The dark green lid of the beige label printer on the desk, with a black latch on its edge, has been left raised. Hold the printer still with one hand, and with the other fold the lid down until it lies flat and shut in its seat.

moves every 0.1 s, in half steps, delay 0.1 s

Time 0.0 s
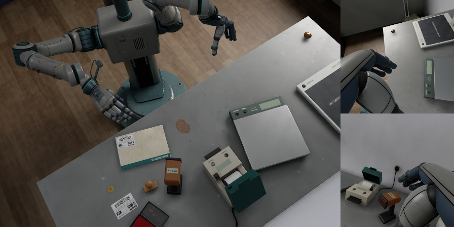C564 R438780397559580491545458421093t515490622i521603619m504605623r487605619l472601598e328779464 L531746437504590456435469430093t515510622i521397619m504395623r487394619l472398598e471746498

hold
Rt507504501i500503499m500501500
Rt534523501i501509496m500510498r500504498
Rt556553489i503523487m500522492r498514493l497504497
Rt551578469i505529479m500531485r497523486l494509493
Rt515586455i504526478m501534477r496529478l491515487
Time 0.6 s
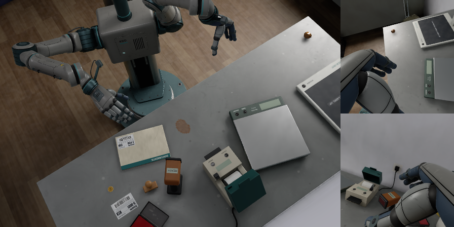C564 R438780397559581491545458421088t550512623i522614614m504616620r487611617l471602598e328779464 L531746437504590456435469430093t515510622i521397619m504395623r487394619l472398598e471746498

Rt485565462r497520483l492515485
Rm500510490
Rm500503496r499505494
Rt493504498l499501499
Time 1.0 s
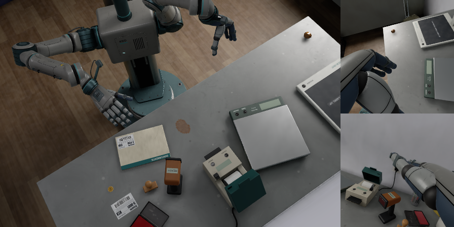C564 R438780397559580491545458421028t560601575i526640593m504649598r483639596l461620582e328779464 L531746437504590456435469430093t515510622i521397619m504395623r487394619l472398598e471746498

Rt496502500 Lm500501500
Rt498501500 Li498500500m500515501r500508502l500502501
Li496500500m500539494r500536501l501519507
Li495500500m501557477r501558485l504543503
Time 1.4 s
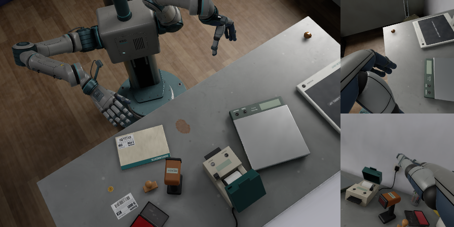C564 R438780397559581491545458421026t556604575i526640593m504650597r483641593l461620581e328779464 L531746437504590456435469430093t515510622i521397619m504399623r487396620l472399599e471746498

Rt501499500 Lm502550466r503560464l508560482
Lm502529471r504538462l509548467
Rt499500500 Lr503515473
Rt500501500 Lm501503494l503506487
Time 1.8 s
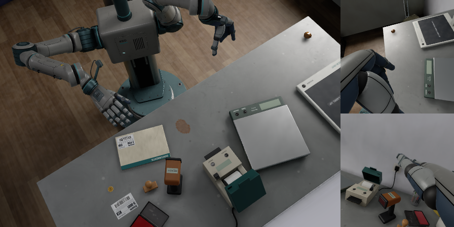C564 R438780397559581491545458421027t556603575i526640593m504650597r483641593l461620581e328779464 L531746437504590456435469430066t515510622i516397619m506462591r491467587l480464581e471746498

Lr500501495l502502497
Ll501501498
Lr500501498e508494509
Ll501500498e512492516
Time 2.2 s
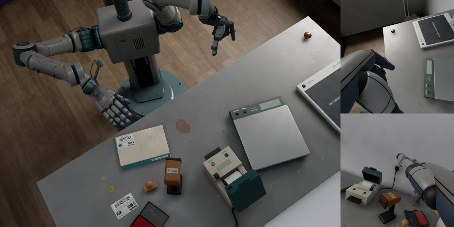C564 R438780397559580491545458421026t556604574i526640593m504650597r483641593l461620581e328779464 L531746437504590456435469430065t515510622i516397619m507463587r491468580l481468573e471746499

R504504502 L502506496499502498500t500490500i499508502
R510516505499498503500 L510520482497508495500t500488500i499511503r500500499e494498509
R518528506 L515534467495514491500t500489500
R524538509498498504500 L521546454492520486500t500489500i500508502
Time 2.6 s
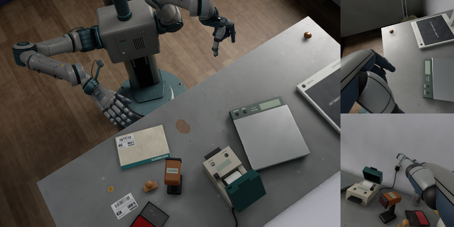C564 R439781397558581491546458422026t556604574i526640593m504650597r483641593l461620581e328779463 L532748436505589455433469432054t515502622i515403620m507463587r491469579l482468571e471745500

R528546511498496504500 L523554446490524483500t500489500i500510502
R533552512499494506500 L522560440487526482500t500490500i500511501e477500509
R538560512497494507500 L517562433486528481500t500493500i500512501e484500512
R542564514497496507500 L515560432487530480500t500495500i500513500e488500507
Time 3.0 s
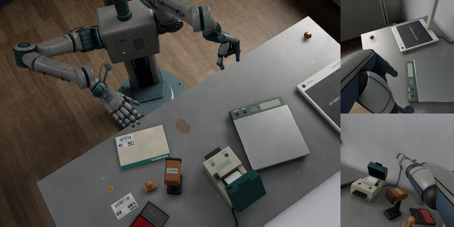C564 R446792400555583492550459424026t556604574i526640593m504650597r483641593l461620581e331778461 L537761422506584447418473449033t515488622i515417623m507464587r491469578l482468571e466745502

R543566513497496507500 L507558432487530480500t500496500i500511500e494498506
R542566512497494507500 L503556432486528481500t500495500e497500502
R543568509497494507500 L500554432486528481500t500493500e494504494
R542566507497494507500 L497554431486530481500t500492500e493506488
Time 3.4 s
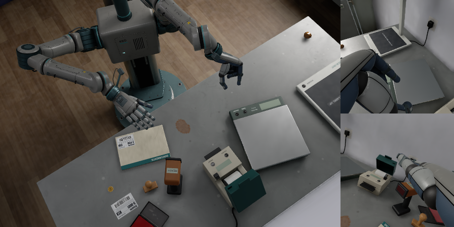C564 R455807403551586492555460427026t556604574i526640593m504650597r483641593l461620581e337776456 L539773408505578438406483470021t515482622i515429623m507464587r491469578l482468571e465746502

R544566506497494507500 L494552433486530481500t500498499i500507499m500500499r500500499l501500499
R545566505497496507500 L492552434486530481500t500499500i499500500l501499500
R548566501497496507500 L490550434486528481500t501493498i501507499l501500499
R548566498497494507500 L490550434484528482500t500498500i500497500l500499500
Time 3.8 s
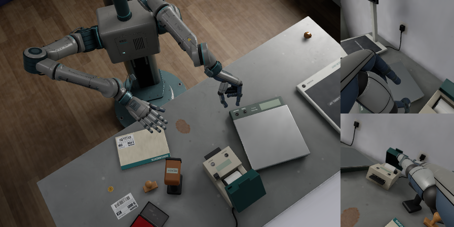C564 R464822404547588492560462430026t556604574i526640593m504650597r483641593l461620581e347775449 L538784393502571430400495493015t515478622i515432623m507463587r491469578l482468570e465747497

R548562494496494505500 L490550434485530483500t500499500
R549560491496496505500 L491550435487530482500
R549558488497496507500 L492548434486528481500l501500501
R548554487497496507500 L494548433486528481500
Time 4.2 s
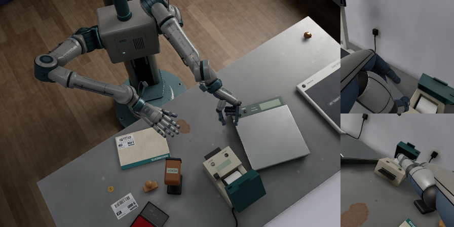C564 R474834402544590492564463433026t556604574i526640593m504650597r483641593l461620581e356779443 L536793380496565424401507512013t515475622i515431623m507463586r491469578l481467570e469749492

R546550483497494507500e551530473 L497546431486530481500
R542544481498496504500e547528478 L500544432484530482500
R540536480498496504500e546520483 L506544433485528483500
R535528481498496504500 L510540435487526482500
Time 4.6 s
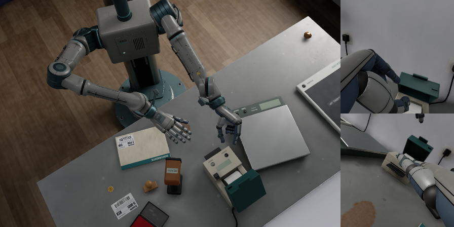C564 R485846398539592492569465436026t556604574i526640593m504650597r483641593l461620581e370784437 L534803364487558419409526533013t515475622i515430623m507463586r491469578l482468571e482756480

R530526479498498504500 L514534439488524484500
R525522480497498502500 L519526446490520487500
R524518483498498501500 L519520455491518489500
R519512486499498503500 L518514465492514491500
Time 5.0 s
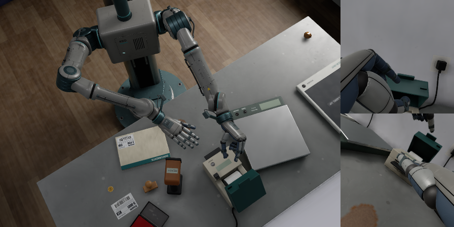C564 R490851394537592491571466438026t556604574i526640593m504650597r483641593l461620581e377786436 L536809352480554418418537544013t515475622i515430623m507463586r491469578l482468571e493763474

R514506489 L518508475493510493500
R506502494
hold
L500498500
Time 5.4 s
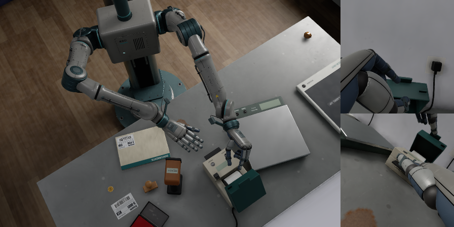C564 R494853392536593491572467439026t556604574i526640593m504650597r483641593l461620581e381787435 L539812347476551418424543549013t515475622i515430623m507463586r491469578l482468571e501769472

R500498500
hold
hold
R512504488 L507488481
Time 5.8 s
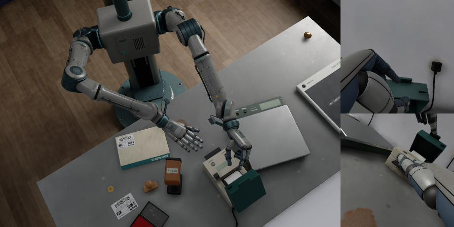C564 R494853392536593491572466439026t556604574i526640593m504650597r483641593l461620581e381786435 L539811347476551418424543549013t515475622i515430623m507463586r491469578l482468571e501769472

R523506476 L516478462
R531514467 L525486449
R533520466 L529496447
R527524472 L527508455
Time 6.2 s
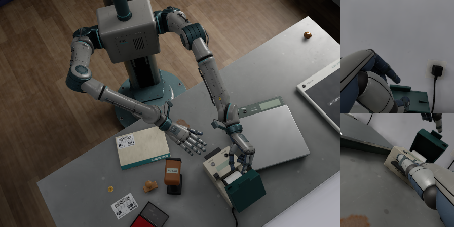C564 R498854388536593491572466439026t556604574i526640593m504650597r483641593l461620581e388787436 L542808340476552418424543549013t515475622i515430623m507463586r491469578l482468571e506775469

R519526481 L523520469
R510524489 L515522482
R502522496 L508518490
R498516501501500502500 L502510496
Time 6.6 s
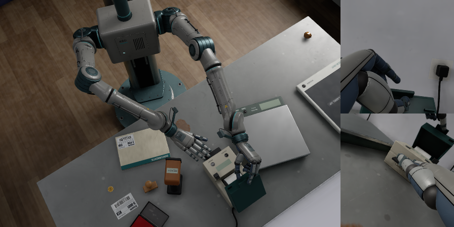C564 R502860383536593491572467439026t556604574i526640593m504650597r483641593l461620581e395791436 L546812332475552418424543549013t515475622i515430623m507463586r491469578l482468571e514790465

R497512502502500503500
R498508501502500503500
hold
Ri500498502m499497504
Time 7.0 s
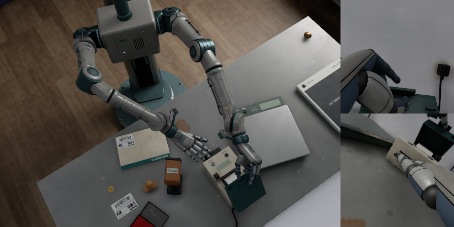C564 R502862383535593492572468439028t556604574i526640592m505652594r483641593l461620581e396791436 L546813332475551418424543549013t515475622i515430623m507463586r491469578l482468571e514792465

hold
Ri500499500m498496505 L500502500501500497500
Ri500500499m498495506 L493506504502504492500
R498506501 L486510511505508485500
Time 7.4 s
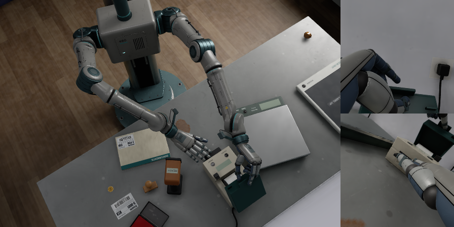C564 R502862383535593492572467439027t556604574i527640592m505652594r483641593l461620581e396791436 L546813332476552418425544550013t515475622i515430623m507463586r491469578l482468571e514791465

Rm498495506 L483510515507510477500
Ri500500501m498495507 L482510516507512470500
L481512514506514468500
Ri500501500m498494507 L482514513507514470500
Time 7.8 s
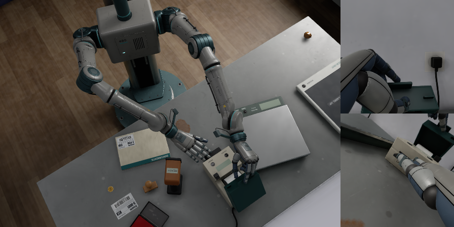C564 R502861383535593491572467439027t556604574i527640592m505651595r483641593l461620581e396791436 L543815335479559422437553556013t515475622i515430623m507463586r491469578l482468571e512785467

Rm498494507 L484516512509514469500
Rm498494507 L484514512509514469500
Rm498494506 L484516512509514469500
Ri500500499 L484518512509514469500e485484502
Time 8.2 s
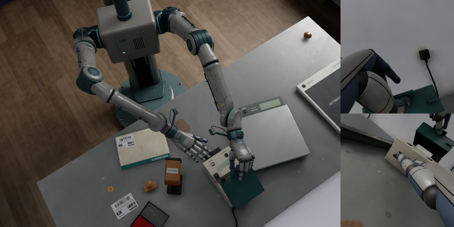C564 R502861383535593491572467439027t556604574i527641592m505650596r483641593l461620581e396791436 L539818339488568428459563566013t515475622i515430623m507463586r491469578l482468571e511780468

Rm497495505 L484520512507514470500
Rm497495506 L486520511507514470500
Rm497494507 L485522509509514469500
L486524508509514469500
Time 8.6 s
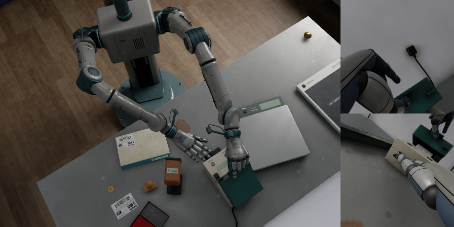C564 R502861383535593491572467439027t556604574i527641591m505651596r483641593l461620581e396791436 L536822342498573432482566573013t515475622i515430623m507463586r491469578l482468571e508778468

L485524509506514468500
L487524510506514468500
L486524508509514469500
Rm497493508 L488526507509514469500
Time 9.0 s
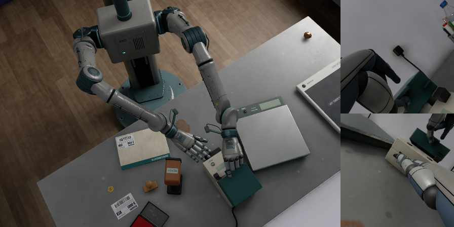C564 R502861383535593491572467440027t556604574i527641591m505651596r483641593l461620581e396791436 L534827344508576435503565576013t515475622i515430623m507463586r491469578l482468571e505777468

L490524506507512472500
L490522506506512475500
L486516508509514476500
L485508509510516475500
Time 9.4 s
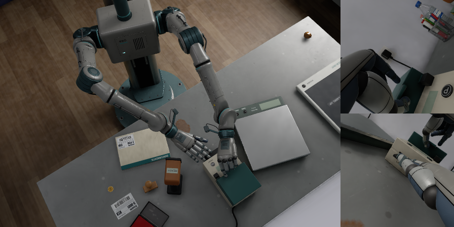C564 R502861383535593491572467440027t556604574i527641591m504650596r483641593l461620581e396791436 L532832346519576438527556578013t515475622i515430623m507463586r491469578l482468571e502776467

L483504510508518474500
Rm497493508 L480506510508520474500
R498508504 L479506508510520475500
R499508503503502501500e496506498 L478504506510520475500
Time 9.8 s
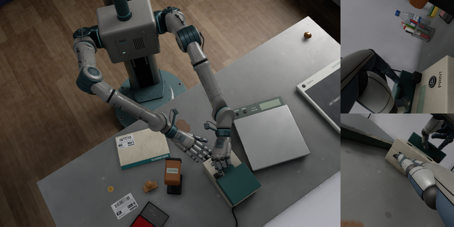C564 R502861383535593491572467440027t556604574i527641591m504650597r483641593l461620581e396791436 L528833349526576440547544576013t515475622i515430623m507463586r491469578l482468571e499774467

R499508503m498494506e496506498 L479504504510520475500
R497506502m498494506e497500499 L479506501510520475500
L478508499509520473500
R499506503 L480508498508520474500
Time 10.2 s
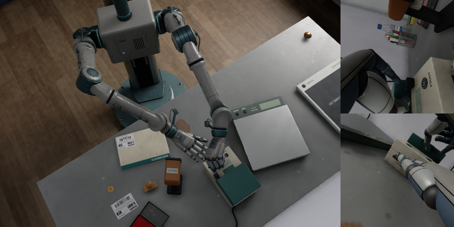C564 R502861383536593491572466439026t556604574i527641591m504649598r483641593l461620581e395792436 L524834349531575441564530571013t515475622i515430623m507463586r491469578l482468571e496773467

R499506503501502502500 L482508494508520474500
L485508491510518475500
Rm498495505 L491510489510518475500
L497510488509518476500
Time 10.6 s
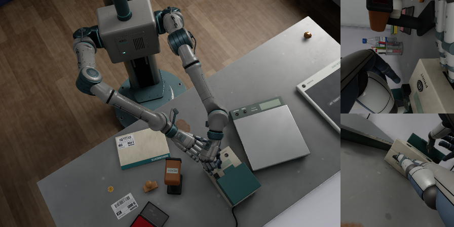C564 R502861383536593490572466439026t556604574i527641591m504649598r483641593l461620581e395792435 L520835348537571441579509561013t515475622i515430623m507463586r491469578l482468571e491777464

Rm498496505 L500508493505512485500
Rm498495505
Rm498495505
Rm499496504
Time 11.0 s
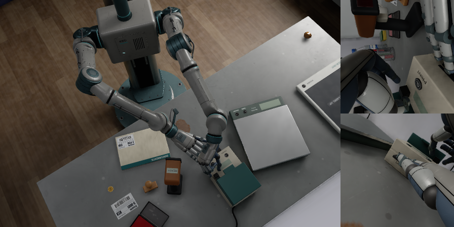C564 R502861383536593490572466439026t556604574i527641591m504649598r483641593l461620581e395792435 L519836347539569440584500555013t515475622i515430623m507463586r491469578l482468571e490779462

hold
hold
R498504501 L510508494t500495500i500502500
L516514488500498500500
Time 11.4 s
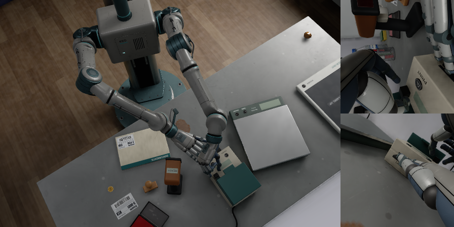C564 R502861383536593490572466439026t556604574i527641591m504649597r483641593l461620581e395792435 L519836347539569440584500555013t515475622i515430623m507463586r491469578l482468571e490779462

L513512490
Lt500496500i500502500
Lt499496500i500502500
Li500502500
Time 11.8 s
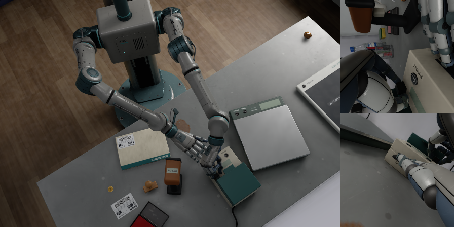C564 R502861383536593490572466439026t556604574i527641591m504649598r483641593l461620581e395792436 L522838345540570440583500556006t516469622i515433623m507463586r491469578l482468571e492782461

L502502499t500496500i501503500
Rm498497504 Lt500496500i500499500
Lt500496500
Lt500497500
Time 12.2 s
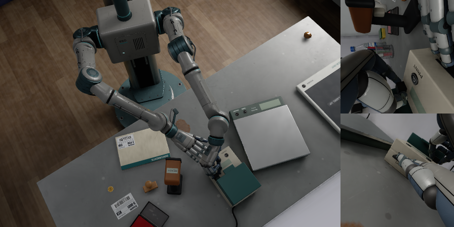C564 R502861383536593490572466439027t556604574i527641591m504649598r483641593l461620581e395792436 L522838345540569440583500556001t515465622i515433623m507463586r491469578l482468571e492782461

Rm498497503 Lt500501500i500503500
Lt501488495i502517497m500501498r500501498l501500498
R499504498 Lt504475487i505530491m500502496r500501496l501501496
Rm499497503 Lt505467481i507537485m500502496l502501496
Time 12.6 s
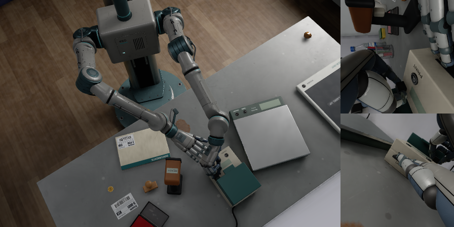C564 R502861383536593490572466439027t556604574i527641591m504649597r483641593l461620581e395792436 L522838345540569440583500555000t515463621i515436622m507464585r492469576l482468569e492782461

R501504497 Lm500502496r500501496l502501496
R500504496 Lt505467481i507537484m500502496r500501496l502500496
R500504493 L500500500m500501496r500501496l501501496
Rm497499501 L499500503m500501496r500501496l501501496
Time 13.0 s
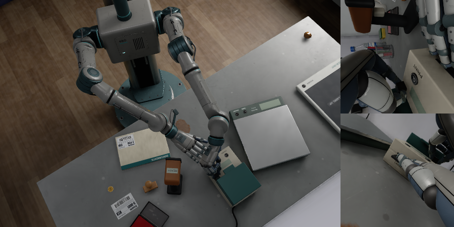C564 R502861382536593490572466439026t556604574i527641591m506648599r483641593l461620581e396792436 L522838345540569440583500555000t515462621i515436622m507466580r492470573l483469564e492782461

R500506496 L496502505m500501496r500501496l501501496
R498506497m495501500 L492502510m500501496r500501496
R498506497r498502498 L490502514m500501496r500501496l500500498
R496506498m494501499r497502498 L489502516m500501496r500500496
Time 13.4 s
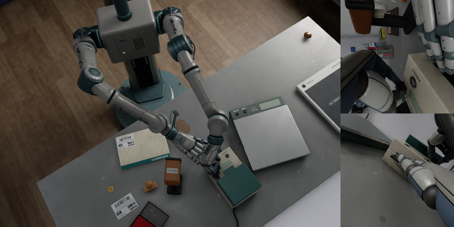C564 R503860380536593490572465440026t556604574i527641591m507647600r484641594l461620581e397792436 L521838347540569440583500556000t514462621i515436622m507468575r492472568l484470559e491780462

R496506498m493499501 L487504517
R494506499m492500500 Lm500500497r500500497l500499499
Rm492501498r495502497
Rm491501498r494502497
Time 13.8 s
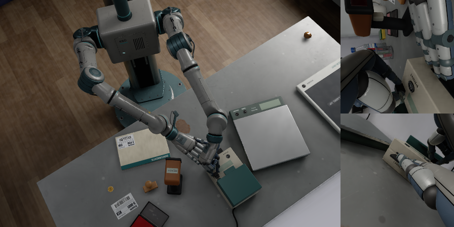C564 R503861380537592489572465441026t556604574i527641591m507648600r486640594l461620581e397793436 L521839348540569440583500556000t512462621i515436622m507468572r492472566l483470557e491778463

Rm491501498r493502497 Lm500500498r500499498
R493504500m490501498r493502497
R494504509m490502497r492502496 L497502502
R493506516r492502496e500486504 L502506499
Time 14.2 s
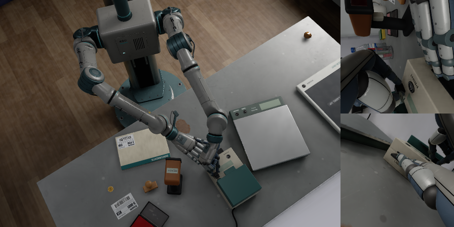C564 R503861380536593490573465441027t556604574i527641591m505649598r484641593l461620581e397793436 L521839348540569440583500556000t511462621i516436622m507468570r492471564l483469557e491778463

R493514519508504505500e507484507 L503510498
R492522517510500508500m496500499r503499501e511488507 L503514493
R495522510m498497503r505499503 L507516489
R496518505505500504500m500496505 L508516483
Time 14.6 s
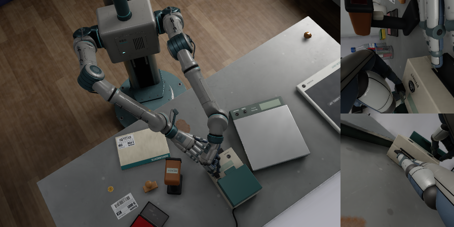C564 R501863384533594493573469439030t556604574i527641591m496656587r480642591l461620581e399790437 L521839347540569440583501556000t512463621i516437622m507468570r492471564l483469557e492780462

R497516502m502495508 L511516479
Rm503493510 L512516481
Rm503491512 L508516486
Rm503491513r500501499
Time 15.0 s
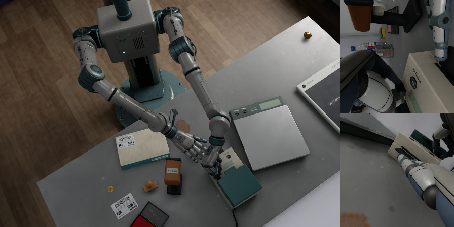C564 R501863383533594493573470439031t556604574i527641591m498657585r482642592l461620581e399790437 L522839345540569440583501555000t513463621i516437622m507468570r492471564l483469557e493784460

Rm503490514
Rm503488515
Rm504488516 Lt505473487i505528490
R501512506m505488516 L505512492t501490497i501510498
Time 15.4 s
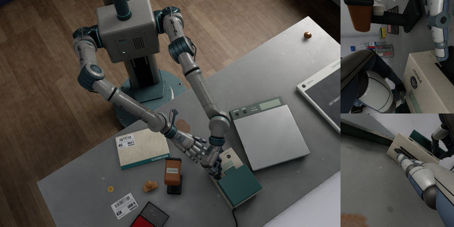C564 R501863383533594492572469438030t556604574i527641591m501655588r482643591l461620581e399790437 L522839345540569440583500555000t513463621i516437622m507468570r492471564l483469557e493784460

R501510506m505487517 L504508495t500501500i500499500r500500501
R503508505501498502500m506487516 L504504495t500503500i500497501r500500501
R504506507500498500500m506486516 L502500496t501504499i500495500r500500499
R505504509500500500500m505485517 L502498499t501518499i500483500m500499507r500500504l500500506
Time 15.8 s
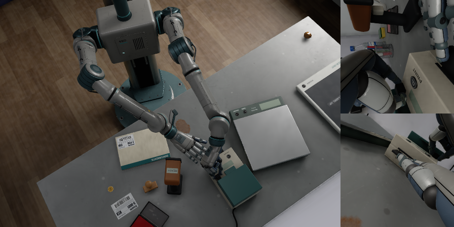C564 R501862382535593491572467439028t556604574i527641591m504652594r482643591l461620581e399789438 L522839345540569440583500556001t513467622i516434623m507468570r492471565l483469557e493784460

R504502510500500500500m504485516 L499494503t502525500i500476500r500501506l500500505
R502502511500498500500 L494490509t501519500i499485499m500497512r499498509l500499509
R498500513m503490510 L488484519m500498507r499498506l500499505
R480488529503498501500m502491508 L485466533i500501500m499497508r499498505e486444527
